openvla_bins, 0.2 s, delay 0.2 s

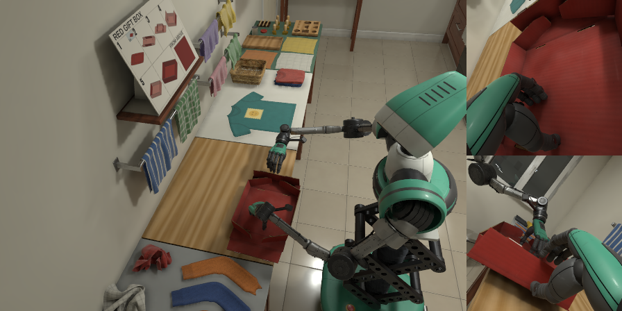R 213 72 1692, -18 98 3, -27 -2 -96, 43, tips 15 18 124, 21 76 125, 4 76 125, -12 77 122, -28 78 109. L 127 286 1569, 4 73 68, 19 67 -72, 61, tips 14 -6 124, 20 -81 125, 4 -84 125, -12 -85 122, -27 -84 111. Base. Camera 1303, -6 -73 -68

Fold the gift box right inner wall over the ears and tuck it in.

128 128 128 128 128 128 114 128 128 128 128 128 128 128 128 128 128 128 128 128 128 128 128 128 128 128 128 128 153 128 128 128 128 128 128 128 128 128 128 128 128 128 128 128 128 128 128
